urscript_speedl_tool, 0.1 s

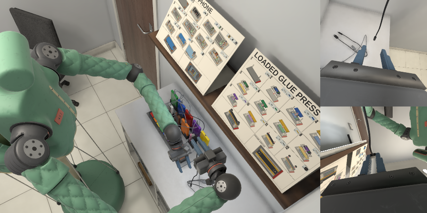R 114 964 455, -42 17 89, -90 0 -43, 15. L 94 1395 507, 31 71 -64, -90 0 -44, 42. Base. Camera 1625, -2 84 54, 100 3 0

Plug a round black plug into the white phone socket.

speedl(in_tool([0.000, 0.000, 0.000, 0.00, 0.00, 0.00]), a=5) # right
rq_move(255) # right
speedl(in_tool([0.009, 0.009, 0.056, 0.00, 0.00, 0.00]), a=5) # left
rq_move(157) # left
set_base([0.000, 0.000, 0.00])
